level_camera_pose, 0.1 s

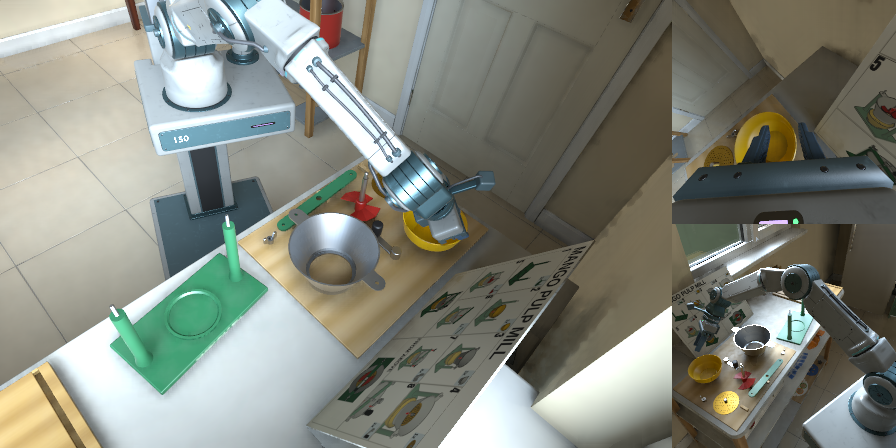R 284 593 522, 59 74 31, 21 24 -95, 40. Base. Camera 724, 7 76 64, 100 -9 0
R571648380559574531521524405040 B500500500

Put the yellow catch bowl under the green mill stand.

R571651380559574532520525405040
